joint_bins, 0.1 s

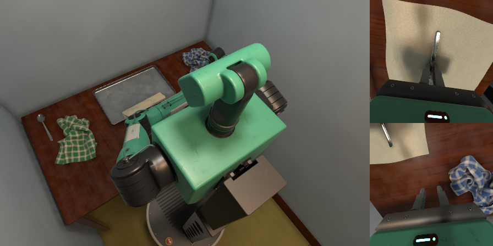R joints 11 42 -11 94 42 -96 -78, 515 -458 892, 0 0 -100, 100 -1 0, 31. L joints 47 -17 -92 59 49 -78 -10, 416 -243 815, 0 -1 -100, -100 2 0, 10. Torso joints 808. Base. Camera -109 282 1996, 36 -34 -87, -57 -82 9

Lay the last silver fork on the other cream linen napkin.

128 128 128 128 128 128 128 72 128 128 128 128 128 128 128 46 128 128 128 128
